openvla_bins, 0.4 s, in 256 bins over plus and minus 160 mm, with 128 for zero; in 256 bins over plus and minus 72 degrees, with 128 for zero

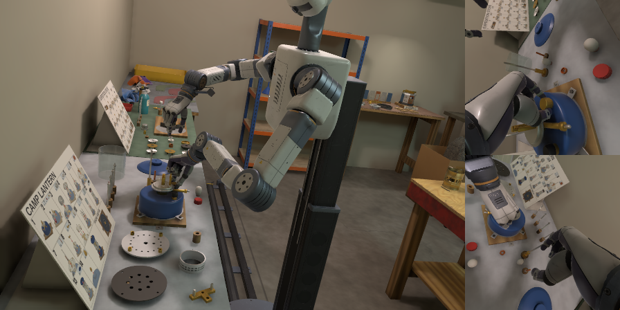R -226 -94 1596, -15 93 33, -59 18 -78, 27, tips 15 18 124, 15 77 126, 6 44 74, -10 40 66, -22 39 60. L -211 104 1484, -45 89 10, 50 35 -79, 10, tips 16 -28 124, 16 -63 126, 7 -43 65, -10 -41 58, -21 -40 52. Base. Camera 1538, 15 -93 -33

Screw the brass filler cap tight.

128 128 128 128 128 128 73 128 128 128 128 128 128 128 128 128 128 128 128 128 128 128 128 128 127 125 147 135 0 128 128 128 128 128 128 128 127 126 128 127 127 128 127 127 128 128 128
